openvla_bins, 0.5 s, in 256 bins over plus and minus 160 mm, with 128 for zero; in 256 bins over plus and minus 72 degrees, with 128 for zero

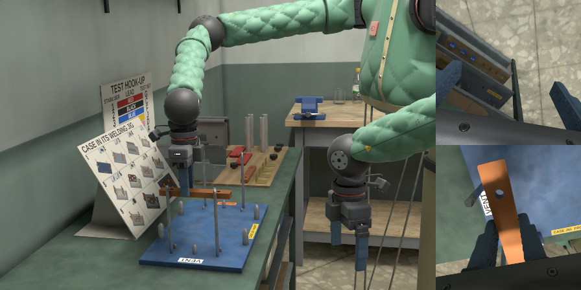R -75 110 1233, 4 97 25, 24 -25 94, 26. L 272 223 1047, 4 97 24, 18 23 -96, 110. Base. Camera 583, -4 -97 -24

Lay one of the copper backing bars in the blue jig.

131 192 144 128 128 128 0 128 128 128 128 128 128 255 128 128 128
